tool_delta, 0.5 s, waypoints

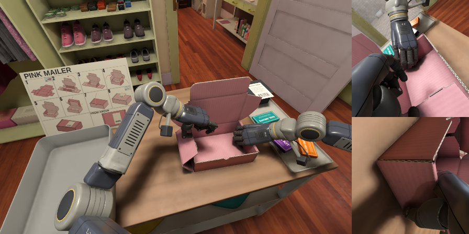R 256 563 392, -3 79 61, -98 11 -18, 5, tips 16 49 123, 20 69 124, 4 68 124, -13 67 121, -28 69 109. L 58 462 337, 13 99 1, -98 13 -12, 28, tips 15 -17 106, 16 -77 107, 6 -43 75, -10 -40 66, -22 -39 59. Base. Camera 584, -4 73 68, 100 5 0

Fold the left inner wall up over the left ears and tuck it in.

R505499509501498499495t500514494i500496500m500498500r500500500l500500500 L500482504500500500501t501501500i500500500m500500500r500500500l500500500 B500500500
